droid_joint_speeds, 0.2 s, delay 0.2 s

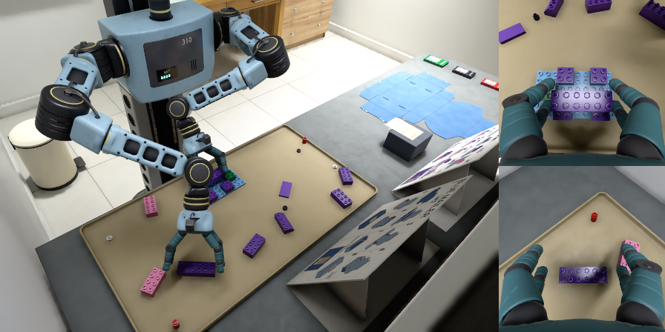R joints 102 36 -123 91 -122 70 17, 611 -280 78, 48 -41 -78, -66 -76 0, 109, tips 19 -63 131, 19 63 131, -19 63 131, -19 -63 131. L joints 95 -5 -114 112 -128 87 36, 380 -73 60, 63 1 -78, 2 -100 0, 75, tips 19 46 131, 19 -46 131, -19 -52 130, -19 52 130. Torso joints 617. Base. Camera 987 -468 805, -53 48 -70, 64 77 4

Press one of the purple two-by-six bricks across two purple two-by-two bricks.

[-0.17, -0.05, -0.04, -0.10, -0.12, -0.11, 0.10, 0.02, 0.000, 0.000, 0.000, 0.000, 0.000, 0.000, 0.000, 0.000, 0.000, 0.000, 0.000, 0.000, 0.04, 0.02, 0.05, 0.03, 0.04, 0.02, -0.02, 0.00, 0.000, 0.055, 0.000, 0.000, -0.060, 0.000, 0.000, -0.080, 0.050, 0.000, 0.075, 0.050, 0.000, 0.000, 0.000, 0.00]
